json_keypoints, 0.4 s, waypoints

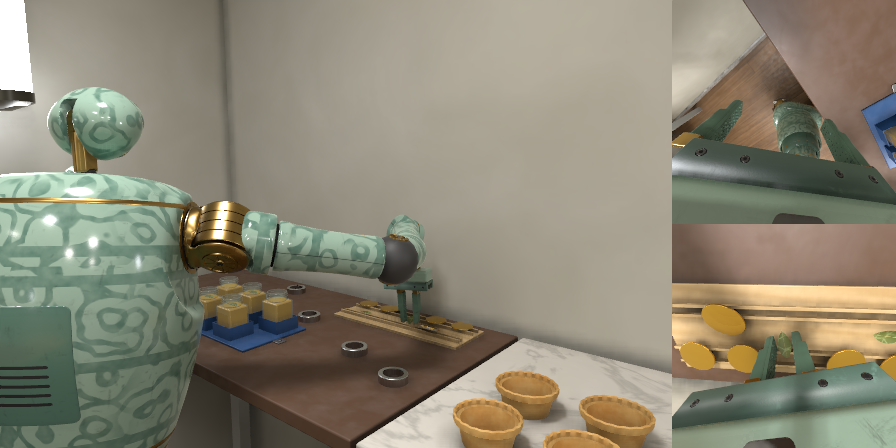R 458 -587 22, -4 -6 -100, 43 90 -7, 22. L 481 236 154, 0 -1 -100, 0 -100 1, 110. Base. Camera -772 -491 435, 99 7 -14, 6 -100 -2
{"right": {"points": [463.0, -580.5, 141.8, 449.1, -606.2, 23.5, 467.2, -568.0, 20.6]}, "left": {"points": [481.2, 236.8, 273.5, 481.4, 171.0, 153.9, 481.3, 301.0, 153.1]}, "base": [0.0, 0.0, 0.000]}

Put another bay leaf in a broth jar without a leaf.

{"right": {"points": [461.3, -581.0, 142.6, 450.2, -603.3, 23.8, 465.9, -570.6, 21.8]}, "left": {"points": [480.8, 237.0, 273.1, 481.0, 171.3, 153.5, 480.9, 301.3, 152.7]}, "base": [0.0, -0.1, 0.001]}
